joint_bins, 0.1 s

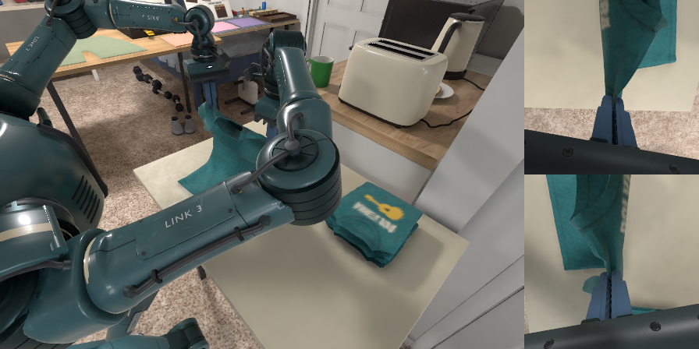R joints 110 24 -95 77 -69 95 -55, 515 -98 194, -2 7 -100, 95 32 1, 3. L joints 123 30 -116 82 -57 85 -57, 509 154 191, -2 -8 -100, -98 20 0, 2. Torso joints 262. Base. Camera 145 -469 553, 50 55 -67, 75 -66 3

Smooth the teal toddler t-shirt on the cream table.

134 132 129 135 133 130 137 7 135 130 129 133 133 131 134 0 128 128 128 128
